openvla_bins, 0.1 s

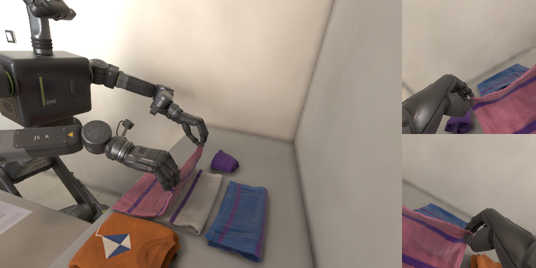R -83 129 604, 43 80 41, 88 -27 -40, 0, tips 17 43 123, 22 58 126, 4 57 125, -13 51 122, -28 53 109. L -7 37 830, 32 95 7, -88 27 40, 0, tips 16 -46 122, 22 -60 126, 4 -51 123, -13 -51 122, -28 -53 109. Base. Camera 1304, 9 -91 -40

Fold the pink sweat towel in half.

130 131 128 128 128 128 0 128 128 128 128 128 128 128 128 128 128 128 128 128 128 128 131 131 128 128 128 128 0 128 128 128 128 128 128 128 128 128 128 128 128 128 128 128 128 128 128
